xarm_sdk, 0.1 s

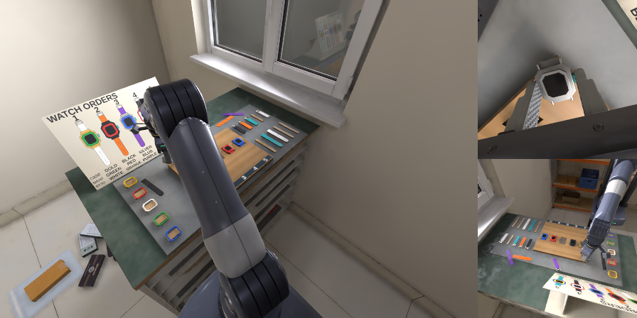R 614 -101 933, 0 0 -100, 90 -43 0, 41. Base. Head -43 46. Camera 0 98 1530, 50 -48 -72, -69 -73 0
arm.set_servo_cartesian([614.3, -101.0, 933.3, -179.9, -0.1, 64.8])
arm.set_gripper_position(318)
base.move(0.0, 0.0, 0.0)
head.move(-43.5, 46.3)

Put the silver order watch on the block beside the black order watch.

arm.set_servo_cartesian([583.6, -151.8, 933.5, -179.6, -0.2, 44.0])
arm.set_gripper_position(248)
